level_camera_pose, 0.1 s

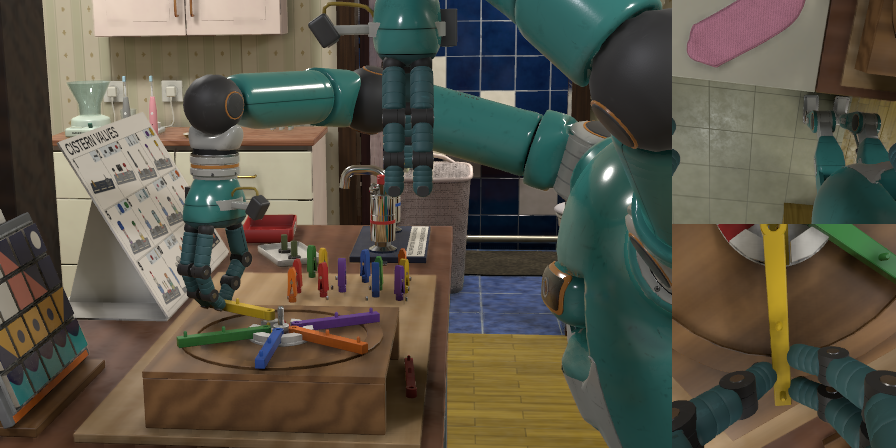R -152 355 1278, -1 100 -5, -60 -5 -80, 6, tips 0 -13 145, 12 10 146, -12 10 146. L 60 142 926, 0 100 0, 5 0 100, 126, tips 0 75 145, 12 -74 147, -12 -74 147. Base. Camera 466, 0 20 98, 100 2 0
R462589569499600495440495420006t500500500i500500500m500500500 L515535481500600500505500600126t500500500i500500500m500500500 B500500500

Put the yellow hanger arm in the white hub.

R462589569499600496440495420000t500512494i500491496m500491496
